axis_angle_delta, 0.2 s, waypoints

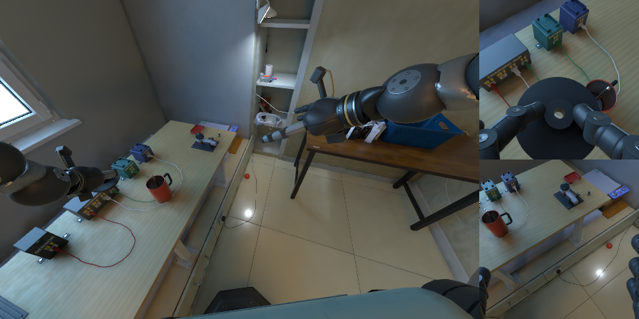R 480 -169 498, 64 44 -63, 57 -82 0, 126, tips 0 -75 145, 23 74 147, 0 74 147, -23 74 147. L 504 407 324, 65 26 -71, 37 -93 0, 23, tips 0 22 145, 23 -80 144, 0 -19 146, -23 -80 144. Base. Camera 136 -9 740, 70 -7 -71, -10 -99 0

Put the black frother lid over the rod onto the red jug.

right position: -0.1 0.0 0.0; rotation: -0.22 -0.96 -0.18 0.1
left position: 0.0 0.0 0.0; gripper: 0.8; thumb: 0.0 -0.5 -0.1; index: 0.0 0.0 0.0; middle: 0.0 0.8 -0.3; ring: 0.0 0.0 0.0
base: 2.2 -0.7 0.5
